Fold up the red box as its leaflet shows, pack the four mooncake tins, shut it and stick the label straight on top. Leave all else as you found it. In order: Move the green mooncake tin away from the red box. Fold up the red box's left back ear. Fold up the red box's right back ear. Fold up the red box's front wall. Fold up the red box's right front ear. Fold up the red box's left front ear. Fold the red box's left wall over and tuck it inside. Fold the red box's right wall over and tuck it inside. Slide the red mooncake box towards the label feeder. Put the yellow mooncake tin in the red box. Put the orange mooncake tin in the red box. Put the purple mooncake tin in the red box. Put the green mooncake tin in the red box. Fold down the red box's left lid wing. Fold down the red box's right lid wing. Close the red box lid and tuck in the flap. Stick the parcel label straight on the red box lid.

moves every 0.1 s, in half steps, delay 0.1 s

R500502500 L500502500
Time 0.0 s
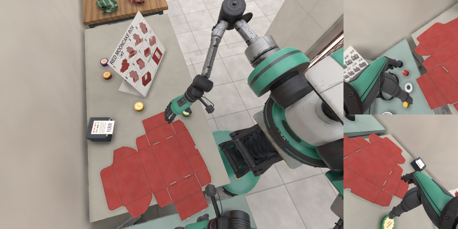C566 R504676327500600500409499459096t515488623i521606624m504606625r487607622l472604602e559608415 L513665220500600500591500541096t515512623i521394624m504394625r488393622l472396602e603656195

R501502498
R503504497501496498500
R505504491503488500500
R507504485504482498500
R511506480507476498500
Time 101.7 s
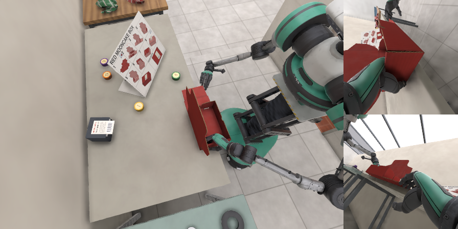C566 R549723401471532410489405470056t515511624i521583626m504582625r487583621l473585610e632688443 L544710300440579485522499403004t514467624i520448625m505448625r488448621l472449609e649666245

R470488455504500498500
R478458467508498496500e516494515
R487440474514494496500t500502500r502501501l500498500e528484536
R487428474519490495500t500501500i500498500m500499500r502500501
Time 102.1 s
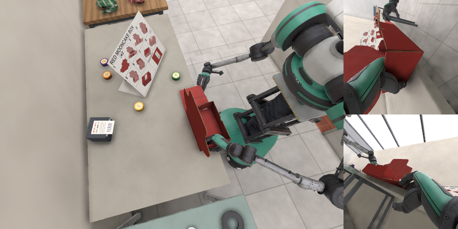C566 R545718395471533410488406469056t515511624i521583626m504582625r486582621l473585610e630689441 L543710299440579484523498403004t514469625i520450624m505450624r488450621l473450608e649666245

R481424482523490493500t500502500i500497500m500498500r501498500
R474428479523488493500t500505500i500498500m499500500r500498500l500499500
R470434470522486495500t501512499i500496499m500498500l500499500 L503536503
R469438459522488495500t501518498i500492499m500496500e463472537
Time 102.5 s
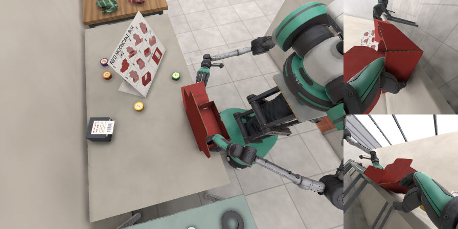C566 R542703390479547415488412454050t515515624i521580626m504580625r488581622l473583610e632684449 L543710299440579485523499403004t514469625i520450624m505450624r488450621l473450608e650666245

R474442450521488494500t500497500i500499500m500500501e458472533
R481450444519490495500e460476524
R488458436515490497500t499489501m500502500r500499500l500499500e461482512
R493468430513492497500t500495500i500504500m500502499r499500500l500500499e462486505
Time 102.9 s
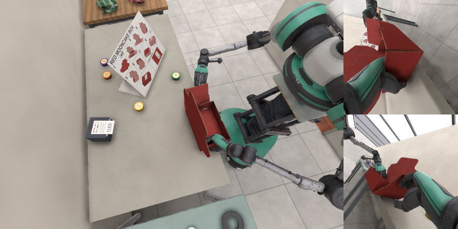C566 R538692380487560421489420441046t515517624i521577625m504579626r488580622l473582610e624679455 L543710299440579485523498403004t514469625i520450624m505450624r488450621l473450608e649666245

R497476425511492499500t500497500i500505500r500501500l500501500
R499486425508492499500t500498500i500505500
R502494424508490499500t500497500i500507500m500502500r500502500l500503500
R502506434511486499500t500497500i501507500m500503500r500503500
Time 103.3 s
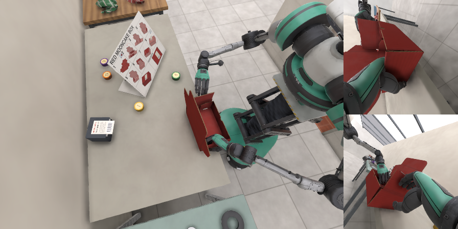C566 R538687366493566425492424435052t515513624i521580625m504580625r488581622l473583609e616678455 L543710299440579485523498403004t514469625i520450624m505450624r488450621l473450608e649666245

R498514449516482500500i501507500l500502500
R494522459520480498500t500497500i501508500m500503500r500503500l500503500
R491526467524478499500i500507500m500503500
R486526476527476501500t500498500i500505500r500502500
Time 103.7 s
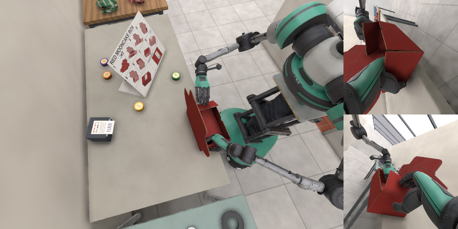C566 R539689356502574433501433426060t515510624i521587625m504584625r487584622l473587609e606677450 L543710299440579485523498403004t514469625i520450624m505450624r488450621l473450608e649666245

R485524483532476502500t500498500r500502500l500501500
R486524486533482504500i500498500m500502501
R487522487537486505500i500497500
R489522488539490506500i500496500
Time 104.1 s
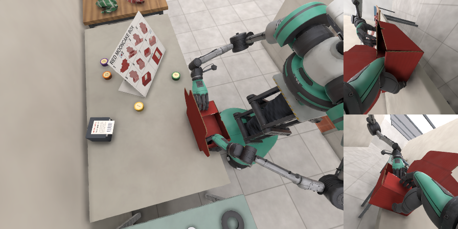C566 R537694354509586451514450415064t515508624i521589625m504586625r487586622l473588609e595673445 L543710299440579485523498403004t514469625i520450624m505450624r488450621l473450608e649666245

R490518487538494507500t500501500i500497500r500499500l500499500
R493520489532498505500t500505500m500499500r500495500l500495500
R495520491525498505500t501509500i500497500m500497500
R497520495517498504500
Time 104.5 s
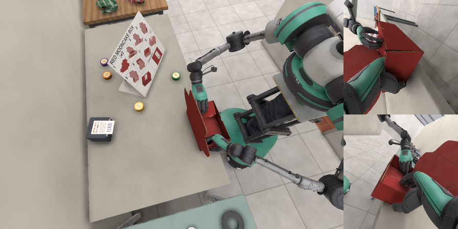C566 R536697352507596473519472406061t515510624i521585625m504587625r487584622l473585609e588668442 L543710299440579485523498403004t514469625i520450624m505450624r488450621l473450608e649666245

R497520495513500503500t500505500r500499500
R498522496512500502500t500505500i500496500m500496500r500499500l500498500
R498522496512500502500t500504500i500496500m500495500l500496500
R498524499512500502500t500504500i500495500m500495500l500496500
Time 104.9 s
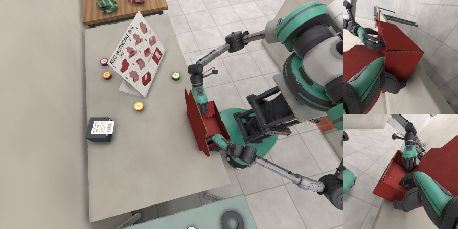C566 R536700352505598482520481404050t515518624i521582625m504583625r487582622l473582609e586667440 L543710299440579485523498403004t514469625i520450624m505450624r488450621l473450608e649666245

R498524499510500500500t500504499i500496500m500496500r500499500l500496500e493492499
R500526500508500499500t500504499i500496500m500496500l500496500
R499524502507500501500t500504500i500496500m500496500r500499500
R497522503507500501500t500503500i500496500m500496500l500497500
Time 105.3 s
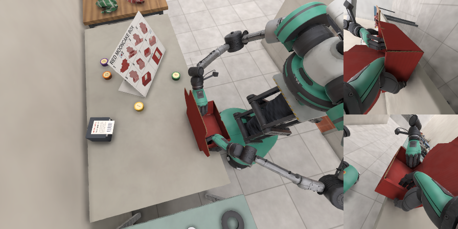C566 R536704352504599488520488403041t516523623i521578625m504579625r487581622l473577609e584666439 L543710299440579485523498403004t514469625i520450624m505450624r488450621l473450608e649666245

R497520503507496501500i500496500m500496500r500499500
R495520509507484501500t500503500i500496500m500496500l500497500
R494518511504476501500t500504500i500496500m500496500r500499500l500497500
R494512508503482500500t500505499i500496499m500496499r500499500
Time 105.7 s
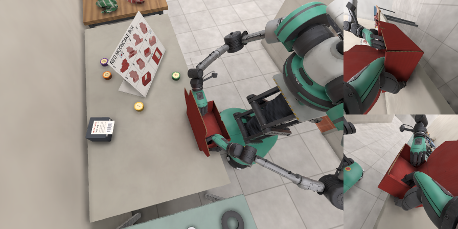C566 R536707354503600493527492404034t516526624i521575625m504575625r487580622l473574609e584666438 L543710299440579485523498403004t514469625i520450624m505450624r488450621l473450608e649666245

Rt500506498i500494499m500495499r500499500l500497500
Rt500506498i500493499r500498500
Rt500505499i500492499
R497508507t500504499r500498500
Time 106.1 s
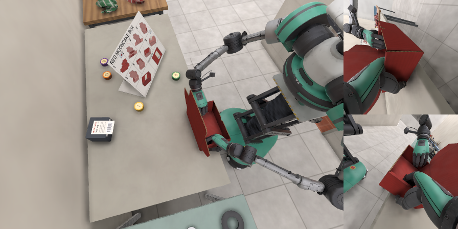C566 R536707354504600494532493406027t516532622i521575625m504574625r488578622l473571609e582665436 L543710299440579485523498403004t514469625i520450624m505450624r488450621l473450608e649666245

R495506509t500505499i500491499m500495499r500498500
R494506511t500506499i500490499m500494500r500498500l499499500
R494506511m500493499r500498500
R494506511t500506499i499488498r500497500
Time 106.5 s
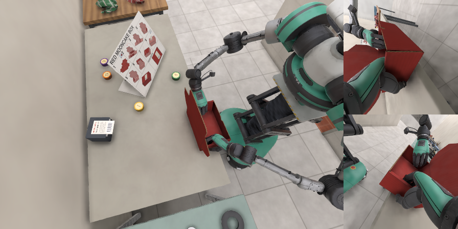C566 R536707354504600494532493406024t516535622i521575626m504574626r488576622l472570609e582665437 L543710299440579485523499403004t514469624i520450625m505449624r488450621l473450608e649666245

Rt501506498i499487497m500491498
Rt501507497i499486497r500497499
Rt501507497i500485497r500497499
Rt501508497i500485497m501490497
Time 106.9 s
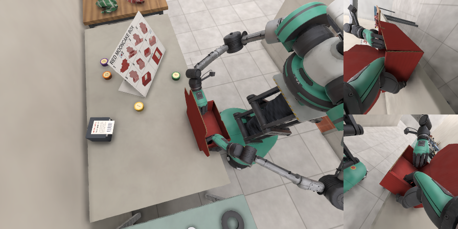C566 R536707355504600493532493406023t516536622i520575625m504574626r488574621l472570609e583665437 L543710299440579485523499403004t514469624i520450625m505449624r488449621l473450609e649666245

Rt501509497i500484497
Rt501510496
Rt501512495i500483496m500490497
Rr500498500
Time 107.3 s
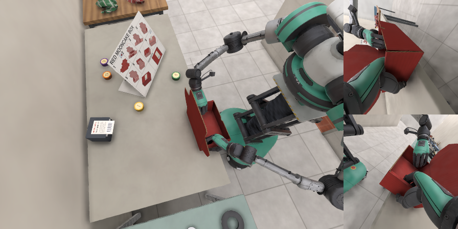C566 R536707355504600493532493406022t516537622i521574626m504574625r487573621l472570609e583665437 L543710299440579485523499403004t514469624i520450625m505449624r488449621l473450609e649666245

Rt501513495i500482496m500489497
R492506509502500501500t501514495r500497500
Rt502516494i499482495m501489497r500497500l500497500
Rt502517493i499481495m501489497r500497500
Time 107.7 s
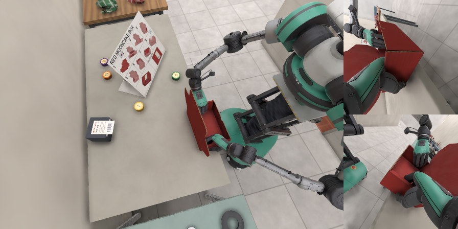C566 R536707355503600494532493406016t516539621i521571625m504570625r488571621l472570609e583665437 L543710299440579485523499403004t514469624i520450625m505449624r488449621l473450609e649666245

Rt502517493i499481495m500489497r500497500l500496500
R495504503t502518492i499482495m500490497r500497500
Rt502519491i499483495m500491497r500497499l500497500
Rt503519491i500484495m500492498r500497499l500497500
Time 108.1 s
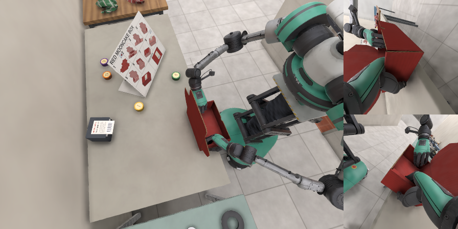C566 R536707356503600494532494406004t516544620i520563624m504563623r488567621l472565609e583665437 L543710299440579485523499403004t514469625i520450624m505449624r488449621l473450609e649666245

Rt503520490i500484495r500497499
Rt503521489i500483494m500492498r500498500l500498500
Rt503522489m500491497l500498500
Rt502515493i499486496m500493498
Rt501510496i499489497m500495499
R497510500t500507498i499491498m501496499r500500501
R497514500t500504499i499493498m501497499r500501501
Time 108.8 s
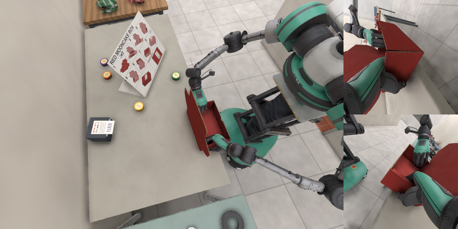C566 R536707356503600494532493406004t516543621i521562625m504562624r488563620l472562609e583665438 L543710299440579485523499403004t514469625i520450625m505449624r488449621l473450609e649666245

R497516500t500503499i499494498
R497518500t500502499i499495498m500498499r500499500
R497518500i500496499r500499500
Rt500502499m500499500
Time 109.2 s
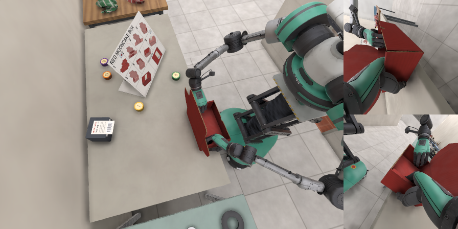C566 R536708356503600494532493406005t516542622i521562625m504562624r488564621l472561609e583665437 L543710299440579485523499403004t514469624i520450625m505449624r488449621l473450609e649666245

Ri500497499
Rt500501500l500499500
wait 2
R496504499i500497500
hold
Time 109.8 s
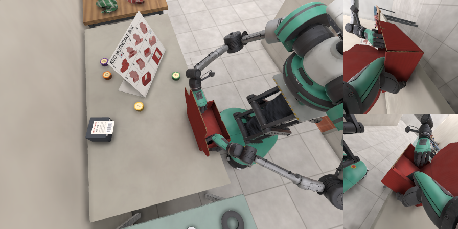C566 R536709356503600494532493406006t516541622i521562624m504562625r488563621l472561609e583666437 L543710299440579485523499403004t514469624i520450625m505449624r488449621l473450609e649666245

hold
Rt500503499i500496499l501499500
hold
Rl500499500
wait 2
Ri500497500
Rt500501500i500499500m500499500
Rt500499500i500501500m500501500l500501500
Rr500501500
Rt500498500i500502500m500502500r500503500l500502500
Rt500497500i500502500m500503500r500504500l500503500
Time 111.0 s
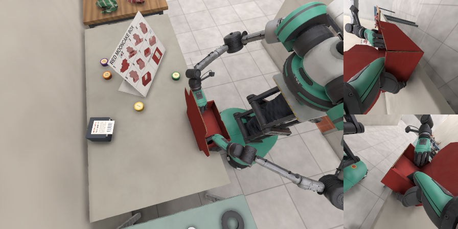C566 R536708356503600494532493406009t516540622i521564625m504563625r488564621l472561610e583666437 L543710299440579485523499403004t514469625i520450625m505449624r488449621l473450609e649666245

Rt500496500i500504500m500504500r500504500l500504500
Rr500501500
Rt500496501m500501500l500503500
Rt500494501i500499500l500505500
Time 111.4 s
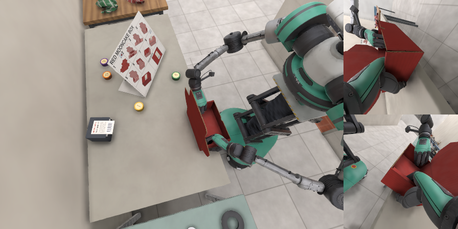C566 R536708356503600494532493406016t516536622i521568625m504567625r488567621l472565610e583666437 L543710299440579485523499403004t514469625i520450624m505449624r488449621l473450609e649666245

R497504497500500500500t500493502i500499500r500501500
R491498492501504508500t499493501
R483494486504508521500
R480492486502508530500m500501500
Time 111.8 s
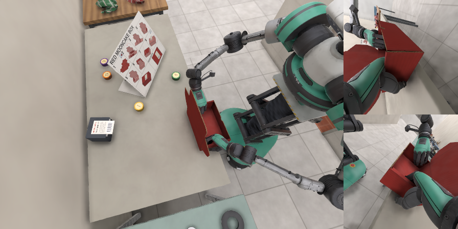C566 R535708355499600494531495405023t515529624i521567625m504567625r488568621l472570610e583666437 L543710299440579485523499403004t514469625i520450625m505449624r488449621l473450609e649666245

R482494488499506533500
R486500491493502533500
R488504496492500535500
R490506497491500534500
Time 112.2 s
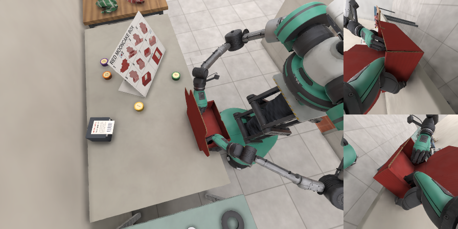C566 R531706353476597493528500404025t515527624i521567625m504568625r488568621l472570610e585665441 L543710299440579485523499403004t514469625i520450624m505449624r488449621l473450609e649666245

R490506497492500532500
R490508497492500532500
R490508497491500534500
R490508497491500534500
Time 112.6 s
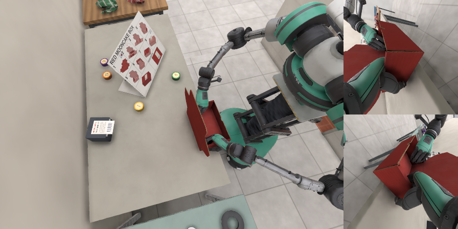C566 R529706352454588488528501404025t515527624i521567625m504568625r488568621l472570610e590667447 L543710299440579485523499403004t514469625i520450625m505449624r488449621l473450609e649666245

R491508498490500531500i500499500m500499500r500499500l500498500
R493514499494500521500t500503500i500495500m500496500r500496500l500495500
R496520499497500510500l500495500
R497524497i500495500m500496500r500496500l500494500
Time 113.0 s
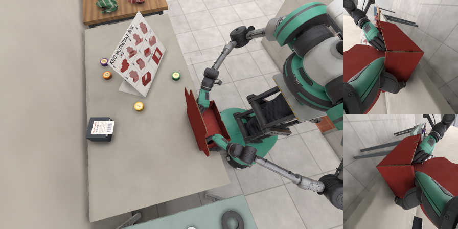C566 R527707352439577483527501404022t515528624i521564625m504565625r488566621l472567610e595668451 L543710299440579485523499403004t514469624i520450625m505449624r488449621l473450609e649666245

R498528499t500503501i500495500m500496501r500496500l500494500
R497528500i500495500m500496501r500496500l500494500
Rt500503500i500495500m500495500r500496500l500494500
Rt500505500i500494500m500494500r500496500l500494500
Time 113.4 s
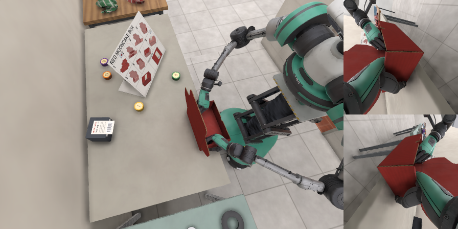C566 R527707351439577483527500404014t515531625i521559626m504561626r488561621l472560610e595669450 L543710299440579485523499403004t514469624i520450625m505449624r488449621l473450609e649666246

Rt500506500i500494500m500494500r500496500l500494500
Rt500501500i500493499m500495500r500496500
R495526503t500504499i500495499m500499499r500495500l500498499
R495530503t501513496i500492497m500498498r500492500l501498499
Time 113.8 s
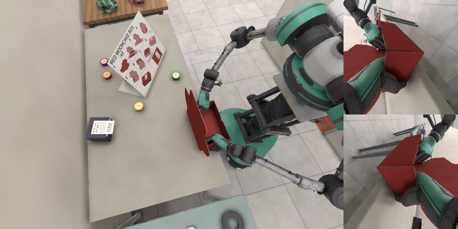C566 R527707351439577482527499404008t515533625i521556627m504555626r488556621l472554610e595669450 L543710299440579485523499403004t514469624i520450625m505449624r488449621l473450609e649666246

R495532506t502521492i499488495m500496497l501498499
R495534506t503525490i499486494m500494497r501497499l501499500
Rm500495498r501495498
hold
